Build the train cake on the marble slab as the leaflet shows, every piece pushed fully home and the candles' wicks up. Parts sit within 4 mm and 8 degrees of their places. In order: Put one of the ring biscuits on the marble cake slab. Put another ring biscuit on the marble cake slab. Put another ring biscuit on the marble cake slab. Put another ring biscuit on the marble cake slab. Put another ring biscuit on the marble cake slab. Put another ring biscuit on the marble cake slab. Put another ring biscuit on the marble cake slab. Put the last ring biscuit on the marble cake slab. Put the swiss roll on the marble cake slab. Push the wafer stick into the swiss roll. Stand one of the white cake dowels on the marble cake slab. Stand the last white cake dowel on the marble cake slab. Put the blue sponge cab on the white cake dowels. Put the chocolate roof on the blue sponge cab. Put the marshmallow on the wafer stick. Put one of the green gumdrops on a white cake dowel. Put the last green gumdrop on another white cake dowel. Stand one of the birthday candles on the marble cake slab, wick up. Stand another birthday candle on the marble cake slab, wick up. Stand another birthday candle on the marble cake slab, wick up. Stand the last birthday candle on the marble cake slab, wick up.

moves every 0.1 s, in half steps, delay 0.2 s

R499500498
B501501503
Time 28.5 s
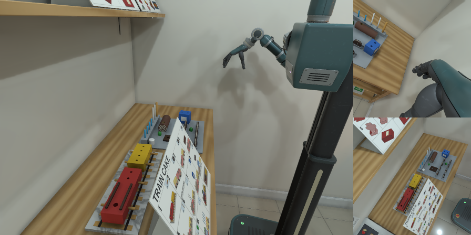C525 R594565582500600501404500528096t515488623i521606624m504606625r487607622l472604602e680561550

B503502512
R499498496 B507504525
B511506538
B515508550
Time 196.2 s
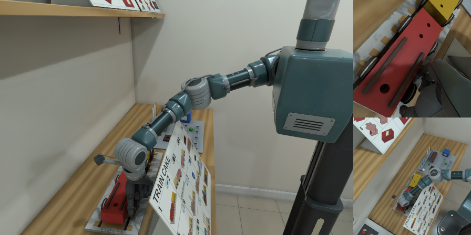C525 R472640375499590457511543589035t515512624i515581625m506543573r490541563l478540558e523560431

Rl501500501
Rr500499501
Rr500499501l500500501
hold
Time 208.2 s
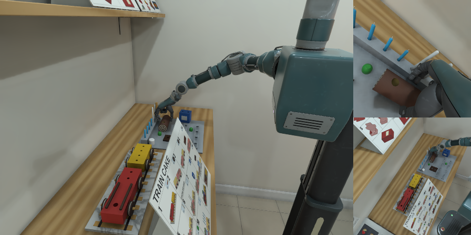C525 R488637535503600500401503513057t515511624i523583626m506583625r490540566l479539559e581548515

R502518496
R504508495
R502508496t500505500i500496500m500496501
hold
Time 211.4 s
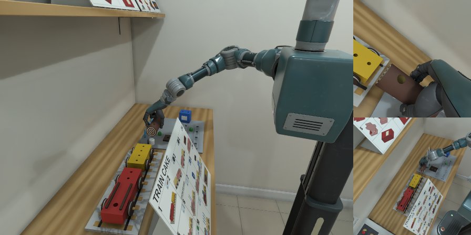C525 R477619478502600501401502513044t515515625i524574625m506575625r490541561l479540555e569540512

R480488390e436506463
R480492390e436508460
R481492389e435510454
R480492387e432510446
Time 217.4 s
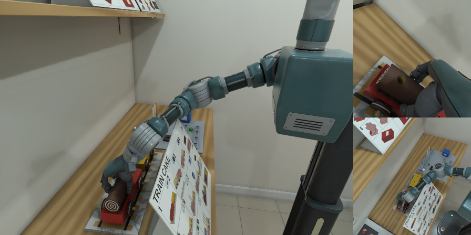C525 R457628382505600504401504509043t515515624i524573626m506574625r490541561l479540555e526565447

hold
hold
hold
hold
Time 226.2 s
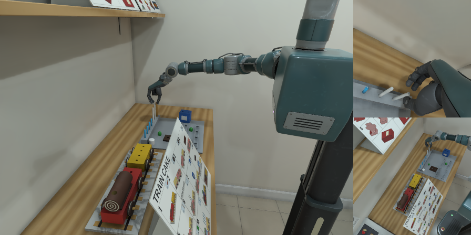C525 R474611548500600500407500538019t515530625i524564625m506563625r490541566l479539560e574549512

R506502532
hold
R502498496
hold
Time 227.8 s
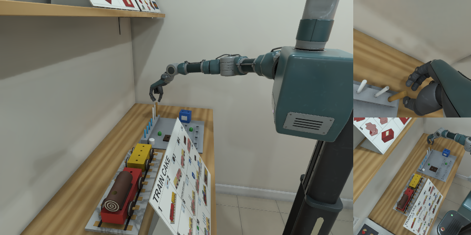C525 R475613557500600501408499539019t515530625i524564625m506563625r490541566l479539560e570550511

hold
hold
hold
hold
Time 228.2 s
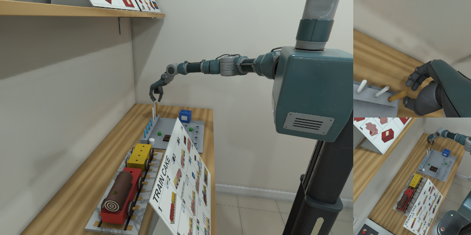C525 R475613557500600501408499539019t515530625i524564625m506563625r490541566l479539560e570550511

hold
hold
hold
hold
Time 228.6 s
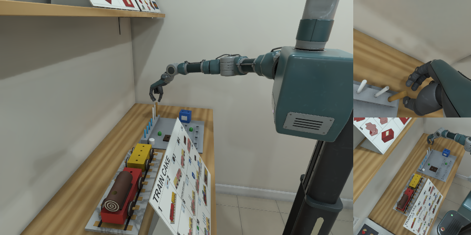C525 R475613557500600501408499539019t515530625i524564625m506563625r490541566l479539560e570550511

hold
hold
hold
hold
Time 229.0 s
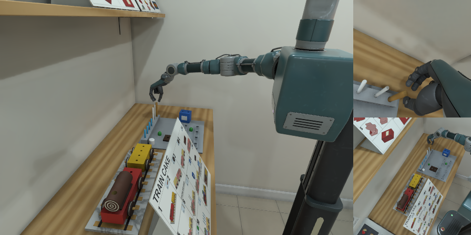C525 R475613557500600501408499539019t515530625i524564625m506563625r490541566l479539560e570550511

hold
hold
hold
hold
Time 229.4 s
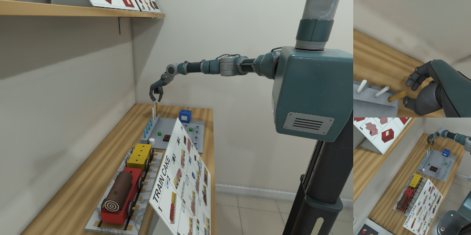C525 R475613557500600501408499539019t515530625i524564625m506563625r490541566l479539560e570550511

hold
hold
hold
hold
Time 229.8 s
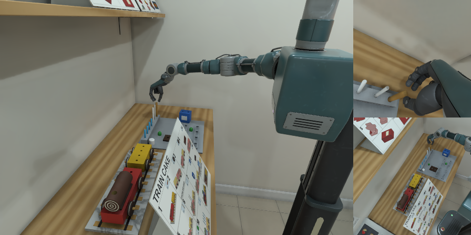C525 R475613557500600501408499539019t515530625i524564625m506563625r490541566l479539560e570550511

hold
hold
hold
hold
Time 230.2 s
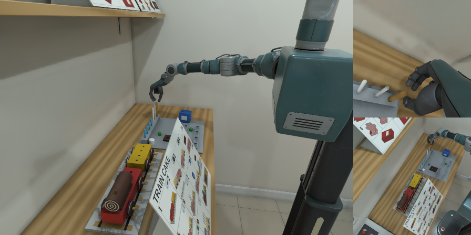C525 R475613557500600501408499539019t515530625i524564625m506563625r490541566l479539560e570550511

hold
R502514496
R502530496
R502540496
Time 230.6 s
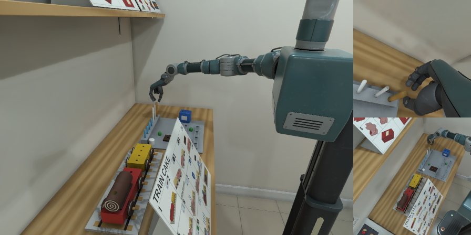C525 R475614557499600501408499539019t515530625i524564625m506563625r490541566l479539560e570550511

R501534497500500500500
R502522496
R501508494
hold
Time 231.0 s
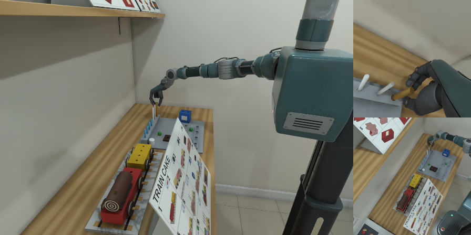C525 R475621557500600500408500539019t515530625i524564625m506563625r490541566l479539560e567554508

hold
Rt500503500i500499501m500497500
Rt500505500i500497501m500495500
Rt500505500i500495500m500495500
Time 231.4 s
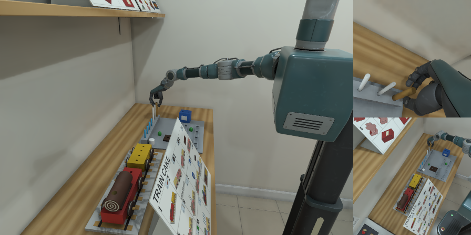C525 R475621557500600500408500539018t515531625i524564625m506563625r490541566l479539560e567554508

Rt500505500i500493500m500495500
Rt500505500i500494500m500495500
Rt500500499i499499500m500495500
Rt500505498i499497499m500499499
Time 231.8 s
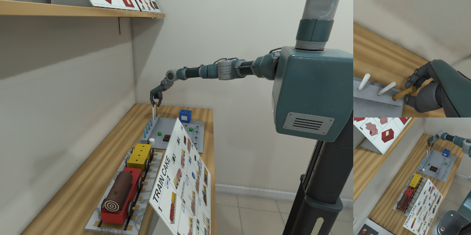C525 R475621557500600500408500539008t515535625i525558626m506557626r490541566l479539560e567554508

Rt500506498r500500498l500500498
Rr500500497
Rm500499499l500500497
Rm500498499r500500498
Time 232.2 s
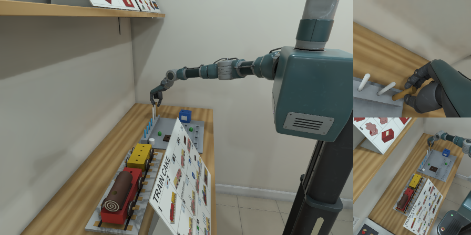C525 R475621557500600500408500539007t515535624i524558626m507557625r490541564l478539558e567554508

hold
hold
hold
hold
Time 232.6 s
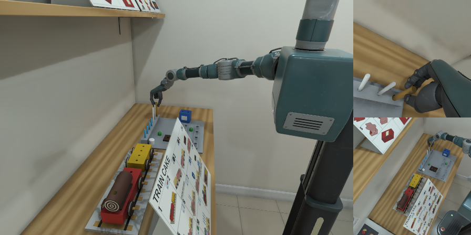C525 R475621557500600500408500539007t515536624i524558626m507557625r491541562l478539556e567554508

R505496492
hold
hold
R501496494
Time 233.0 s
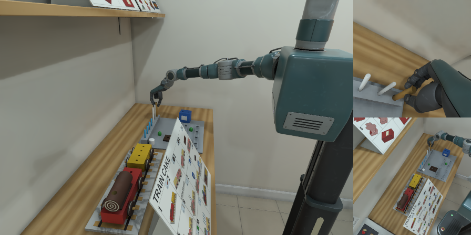C525 R475621557500600501408500539007t515536624i524558626m507557625r491541562l478539556e568554509

hold
hold
Rt502504499
R504488495
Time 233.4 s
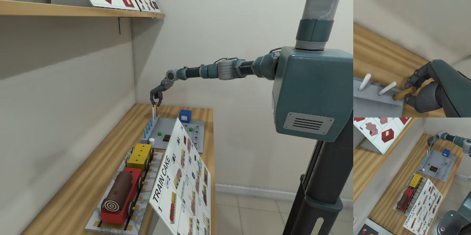C525 R475621557500600500408500539007t515536624i524558626m507557625r491541562l478539556e568554509

R504466495
R506444494
R508432490
R513436483500498500500
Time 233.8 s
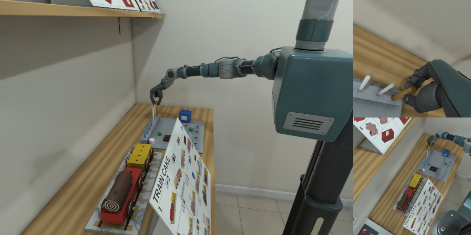C525 R475616557500600501408499539007t516535625i524558626m507556625r491541562l478539556e570551510

R514448470
R515462450e537478517
R515472427500496500500e537480517
R514478406e537482514
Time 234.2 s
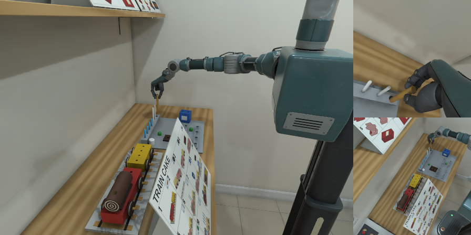C525 R477605552499600501408499539007t516535625i524558626m507556625r491541562l478539556e578546514

R508480390499496498500t500504499
R504482384499496498500
R500484381497494499500
R499488382498494501500
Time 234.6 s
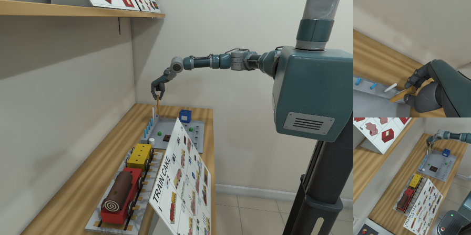C525 R479601531500600501407499536007t516535625i524558626m507556625r491541562l478539556e584543517

R496488382500494500500
R495488380
R495486380499496498500e471500492
R493488381499494498500e466496491
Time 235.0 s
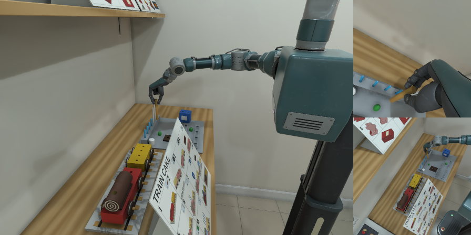C525 R478599508499600501406499533007t515535625i524558626m507556625r491541562l478539556e583544516

R491486382500494500500
R491490382500496500500
R490488381500496500500
R490490381499494498500
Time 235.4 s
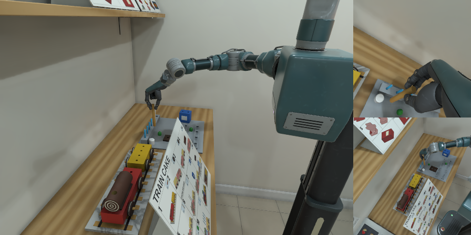C525 R476596484499600501405499530007t515535625i524558626m507556625r491541562l478539556e575544514

R489488382
R488488384500496500500e432500465
R487488383500494500500
R487490383500494500500
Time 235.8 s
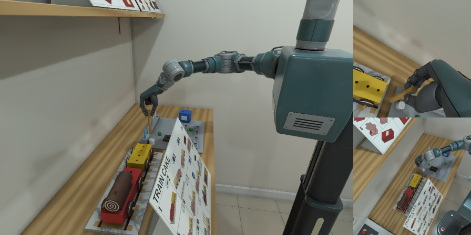C525 R473594461499600500404499527007t515535625i524558626m507556625r491541562l478539556e562546507

R486492381500496500500
R486492381500496500500
R484490382500496500500e429500434
R485490384500494500500e432494430
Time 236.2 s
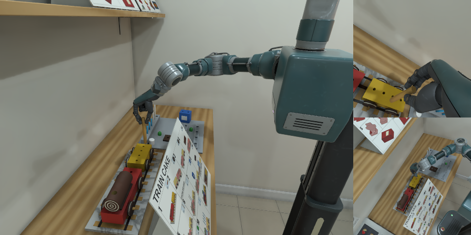C525 R470593437499600500403499523007t515535625i524558626m507556625r491541562l478539556e547547496

R485490384e436496425
R484494382500496500500e439504415
R480492383500496500500e444500412
R480496383500494500500e449498409
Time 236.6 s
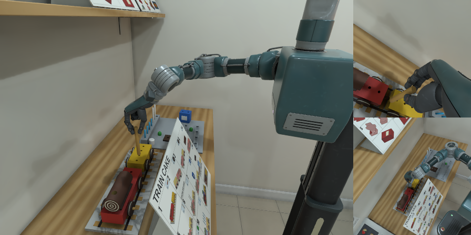C525 R466591414499600500402500521007t515535625i524558626m507556625r491541562l478539556e533546481

R481496384499494503500e454498406
R479498385499496503500e460500400
R477498386501496502500e466500394
R476502395500496500500e474498400
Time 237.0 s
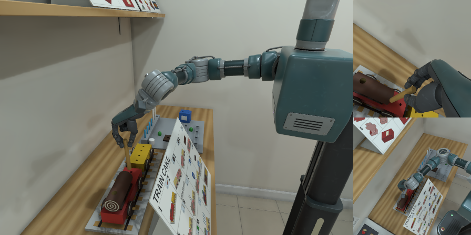C525 R462590390499600500401499517007t515535625i524558626m507556625r491541562l478539556e524546461

R480506413500496500500
R484508441
R493510471499498503500
R500508493
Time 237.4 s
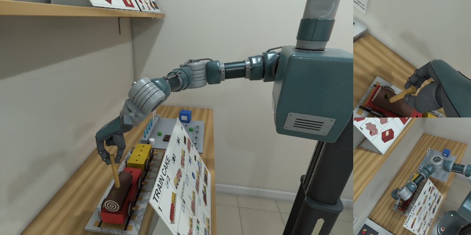C525 R457591372500600500401500515007t515535625i524558626m507556625r491541562l478539556e520546444

hold
hold
R503500501
Rt499504499m500499500
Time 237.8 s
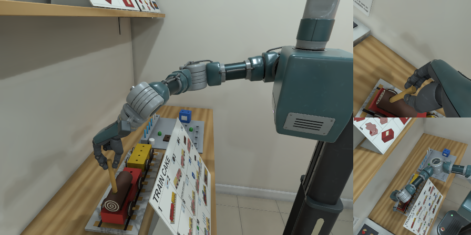C525 R457593372499600500401499514007t515535625i524558626m507556625r491541562l478539556e520547443

hold
hold
hold
hold
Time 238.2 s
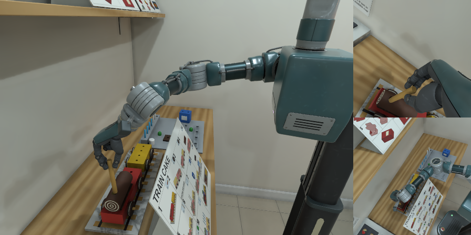C525 R457593372499600500401499514007t514535625i524558626m507557626r491541562l478539556e520547443

R501500502
R502500503
hold
R503500501
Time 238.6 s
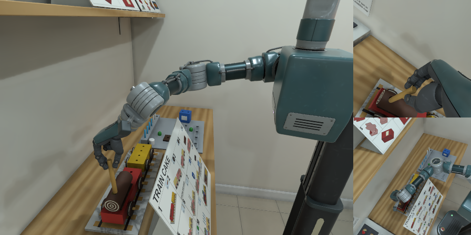C525 R457593372499600500401499514007t514535625i524558626m507557626r491541562l478539556e520547444

hold
hold
hold
Rt501504499
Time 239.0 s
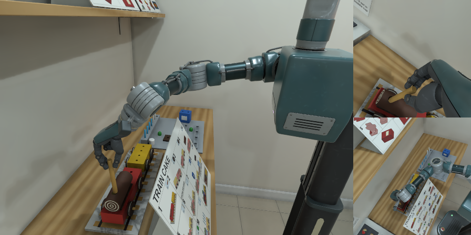C525 R457593372499600500401499514007t514535625i524558626m507557626r491541562l478539556e520547444

hold
hold
hold
hold
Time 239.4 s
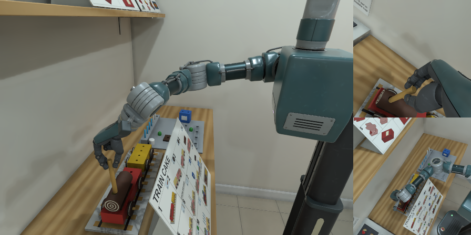C525 R457593372499600500401499514007t515535625i524558626m507557626r491541562l478539556e520547444

hold
hold
hold
hold
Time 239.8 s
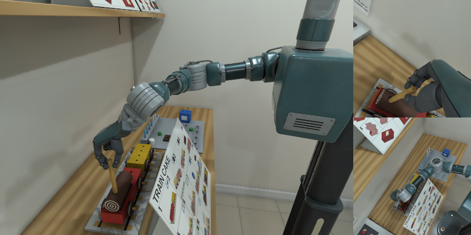C525 R457593372499600500401499514007t515535625i524558626m507557626r491541562l478539556e520547444

hold
R503500501500500504500
R506500501498500508500
R506502501500500507500
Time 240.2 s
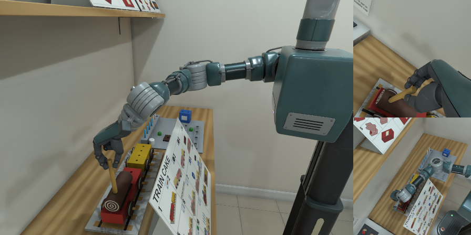C525 R457593372498600500401498514007t515535625i524558626m507557626r491541562l478539556e520547444

R503502501
R500504500
R502506499
R502508499
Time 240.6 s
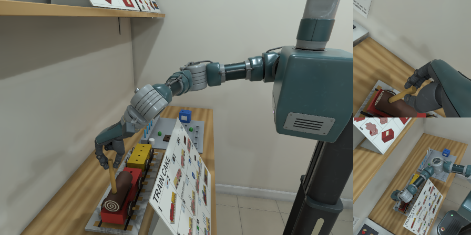C525 R457594372495600500401495514007t515535625i524558626m507557626r491541562l478539556e520548445

R502508499
R502506499
hold
hold
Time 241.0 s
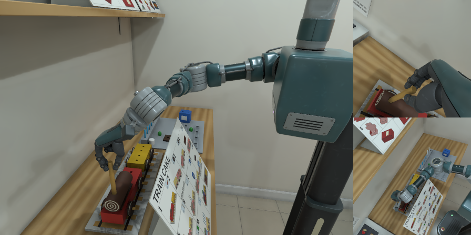C525 R457595372495600500401495514007t515535625i524558626m507557626r491541562l478539556e520549445

hold
hold
hold
hold
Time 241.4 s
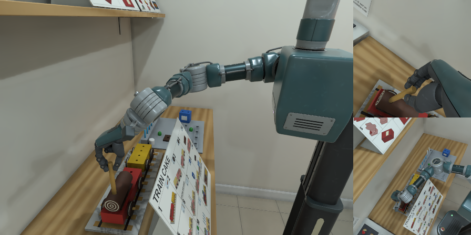C525 R457595372495600500401495514007t515535625i524558626m507557626r491541562l478539556e520549445

hold
Rt502505499m499498499
hold
hold
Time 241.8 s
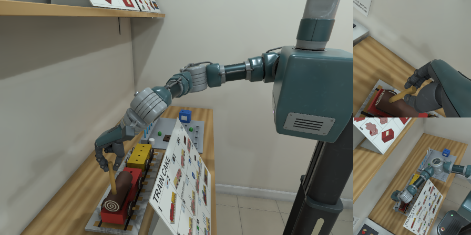C525 R457595372495600500401495514007t515535625i524558626m506557626r491541562l478539556e520549445

hold
hold
hold
hold
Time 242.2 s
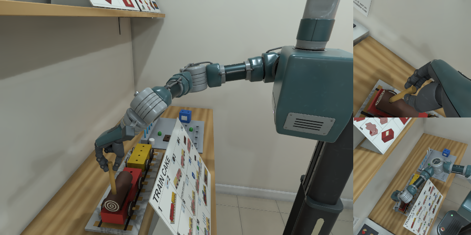C525 R457595372495600500401495514007t515536625i524558626m506556625r491541562l478539556e520549445

hold
R503506501
R503516501
R503524501497500499500
